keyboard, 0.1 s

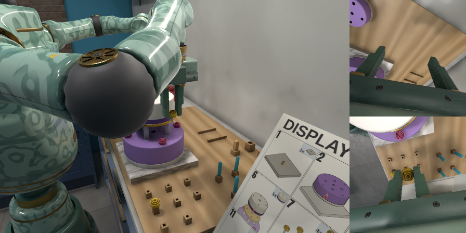R -8 208 504, 0 100 0, 91 0 41, 22. L -106 238 930, 11 98 -15, 79 1 62, 80. Base. Camera 431, 0 40 91, 100 1 0

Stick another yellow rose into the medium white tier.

R> a3 r13 w18 x21
